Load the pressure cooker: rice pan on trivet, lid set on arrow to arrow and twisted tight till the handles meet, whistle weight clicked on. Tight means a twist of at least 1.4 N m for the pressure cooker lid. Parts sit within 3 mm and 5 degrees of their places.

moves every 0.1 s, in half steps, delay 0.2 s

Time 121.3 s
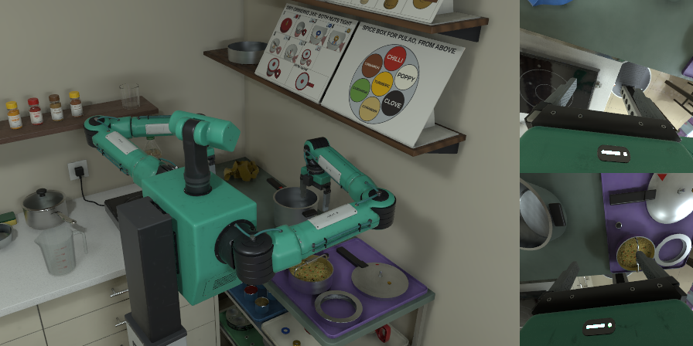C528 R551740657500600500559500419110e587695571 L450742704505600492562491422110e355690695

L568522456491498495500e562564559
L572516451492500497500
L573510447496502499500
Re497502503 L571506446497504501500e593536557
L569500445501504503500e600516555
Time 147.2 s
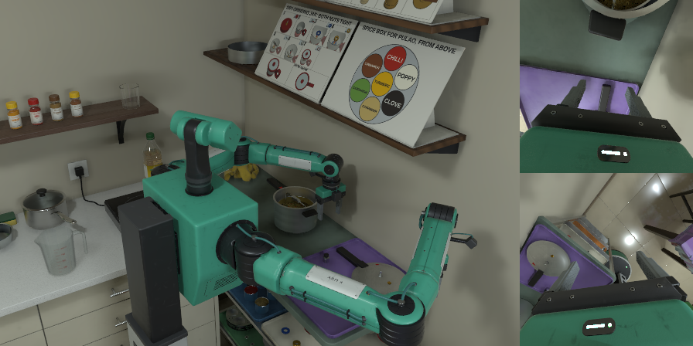C528 R624741545500600500494500400110e579702464 L572770672500600500585500552076e485713705

L560536411
L558538412
L556540416
L545540429
L532534450499498497500
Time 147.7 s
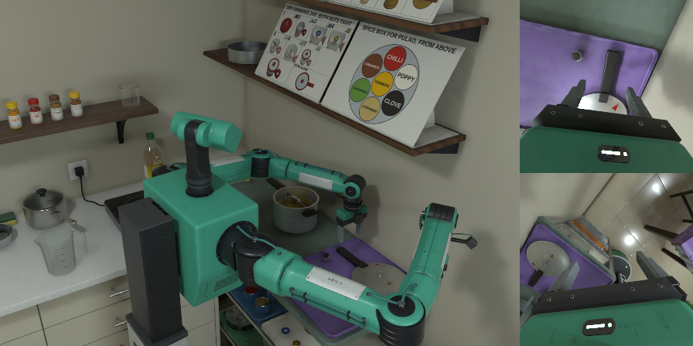C528 R624741545500600500494500400110e579703464 L589780649500600500585500553076e503719686

L515522474
L503508491
hold
hold
hold
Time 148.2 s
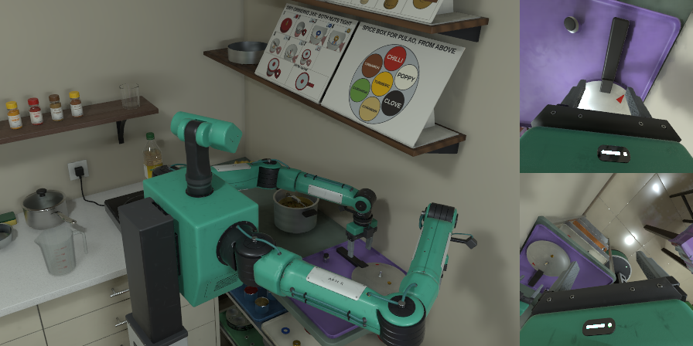C528 R624741545500600500494500400110e579703465 L594786641501600500584500554076e508722679

L503514499502504501500
L507532498e515510474
L507552498499504502500
L502560501500502500500
L496560501
